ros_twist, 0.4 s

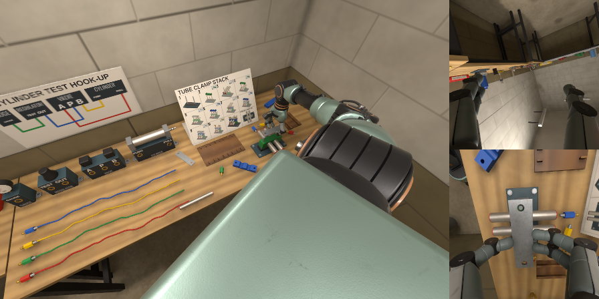R 348 -673 129, 0 2 -100, 94 -34 -1, 25, tips 0 -24 130, 12 19 131, -12 19 131. L 302 501 134, 63 72 -29, -65 69 30, 126, tips 0 75 145, 12 -74 147, -12 -74 147. Base. Head -47 54. Camera 101 -55 824, 40 -43 -81, -73 -68 0

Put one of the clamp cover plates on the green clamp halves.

right_twist: {linear: {x: -0.003, y: 0.000, z: -0.018}, angular: {x: -0.01, y: 0.02, z: 0.00}}
right_gripper: {position: 0.011}
right_thumb: {thumb_x: 0.000, thumb_y: 0.000, thumb_z: 0.000}
right_index: {index_x: 0.000, index_y: 0.000, index_z: 0.000}
right_middle: {middle_x: 0.000, middle_y: 0.000, middle_z: 0.000}
left_twist: {linear: {x: 0.000, y: 0.000, z: 0.000}, angular: {x: 0.00, y: 0.00, z: 0.00}}
left_gripper: {position: 0.126}
left_thumb: {thumb_x: 0.000, thumb_y: 0.000, thumb_z: 0.000}
left_index: {index_x: 0.000, index_y: 0.000, index_z: 0.000}
left_middle: {middle_x: 0.000, middle_y: 0.000, middle_z: 0.000}
cmd_vel: {linear: {x: 0.000, y: 0.000}, angular: {z: 0.000}}
head: {pan: 0.00, tilt: 0.00}
